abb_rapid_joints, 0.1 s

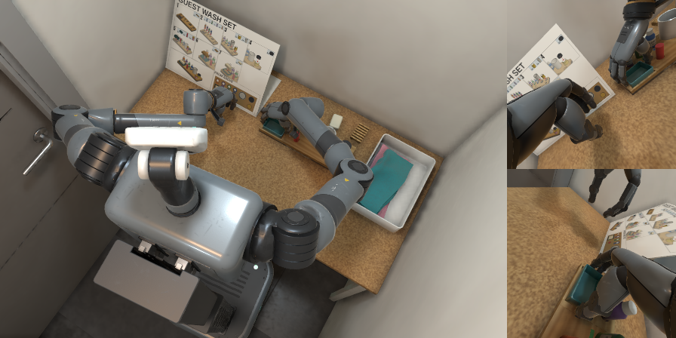R joints 52 28 -75 68 93 -39 -49, 561 -6 44, -1 0 -100, 14 99 0, 75, tips 17 1 124, 28 92 125, 6 93 125, -16 88 121. L joints 18 57 -57 116 11 -54 63, 497 162 129, -1 0 -100, -98 19 1, 36, tips 17 -20 124, 26 -72 125, 6 -73 125, -15 -73 121. Torso joints 815. Base. Camera -107 -219 1408, 33 15 -93, 42 -91 0
T_ROB_R: MoveAbsJ [51.8,28.3,-75.4,68.1,93.5,-38.6,-48.7], vmax, fine, tool0;
T_ROB_R: g_MoveTo 75.4;
T_ROB_R: Set_thumb [17.1,0.8,123.6];
T_ROB_R: Set_index [27.7,92.3,124.8];
T_ROB_R: Set_middle [5.6,93.0,124.6];
T_ROB_R: Set_ring [-16.2,87.7,120.9];
T_ROB_L: MoveAbsJ [17.5,56.6,-57.4,116.3,11.2,-54.4,62.6], vmax, fine, tool0;
T_ROB_L: g_MoveTo 35.7;
T_ROB_L: Set_thumb [17.1,-20.4,123.7];
T_ROB_L: Set_index [25.8,-72.2,124.9];
T_ROB_L: Set_middle [5.6,-73.0,124.9];
T_ROB_L: Set_ring [-14.9,-72.9,121.1];
Set_torso [815.1];
Set_base [0.0,0.0,0.0];

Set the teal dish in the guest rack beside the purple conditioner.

T_ROB_R: MoveAbsJ [51.9,28.2,-75.4,67.9,93.4,-38.6,-48.6], vmax, fine, tool0;
T_ROB_R: g_MoveTo 76.3;
T_ROB_R: Set_thumb [17.1,-0.3,123.6];
T_ROB_R: Set_index [27.7,93.2,125.0];
T_ROB_R: Set_middle [5.6,94.1,124.6];
T_ROB_R: Set_ring [-16.8,88.2,120.9];
T_ROB_L: g_MoveTo 35.5;
T_ROB_L: Set_thumb [17.2,-20.5,123.7];
T_ROB_L: Set_index [25.9,-71.9,124.9];
T_ROB_L: Set_middle [5.6,-72.5,124.8];
T_ROB_L: Set_ring [-15.3,-73.1,121.1];
